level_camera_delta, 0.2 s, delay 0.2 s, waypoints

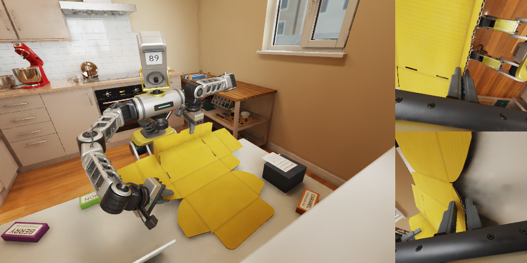R -121 485 457, 48 63 61, -53 76 -37, 17. L -44 378 751, -11 98 18, -57 -21 80, 3. Base. Camera 1309, -2 45 89, 100 3 0

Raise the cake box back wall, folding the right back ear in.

R510486508500500500483 L499500499499501500497 B500500500
